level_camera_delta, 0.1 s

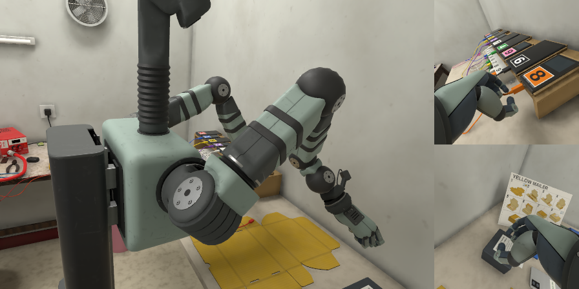R 415 445 604, 43 87 24, 51 -1 -86, 11, tips 14 23 91, 15 56 92, 5 36 62, -8 34 55. L 157 542 1130, 42 88 21, 46 0 -89, 5, tips 14 -27 90, 15 -52 92, 5 -36 62, -8 -34 55. Base. Camera 647, 3 33 94, 100 -8 0

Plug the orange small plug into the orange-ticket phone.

R500500500500500500501t500500500i500500500m500500500r500500499 L500500500500500500497t500499500i500504500m500500500r500500500 B500500500
